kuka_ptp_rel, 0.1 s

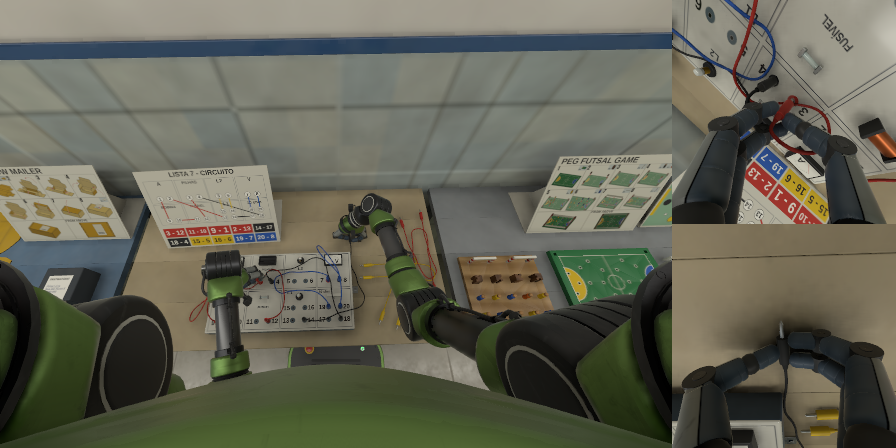R joints -12 12 71 40 -80 90, 511 -54 -1, 1 0 -100, 10 -100 0, 8, tips 0 -13 127, 12 12 130, -12 12 130. L joints 12 -25 123 -18 -100 -65, 329 264 82, 33 -25 -91, -54 74 -39, 0, tips 0 6 143, 12 -14 148, -12 -2 143. Torso joints 717. Base. Head 0 62. Camera 93 0 905, 47 0 -88, 0 -100 0

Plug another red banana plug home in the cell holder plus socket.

R: PTP_REL {A1 0.01, A2 -0.61, A3 2.50, A4 -0.19, A5 -1.43, A6 1.21}
R: GRIP(0.0)
L: PTP_REL {A1 0.04, A2 -0.08, A3 -0.03, A4 0.00, A5 0.14, A6 0.00}
L: SET_thumb({thumb_x 0.0, thumb_y -4.3, thumb_z -1.9})
L: SET_index({index_x 0.0, index_y 3.3, index_z -1.7})
L: SET_middle({middle_x 0.0, middle_y 1.8, middle_z -0.9})
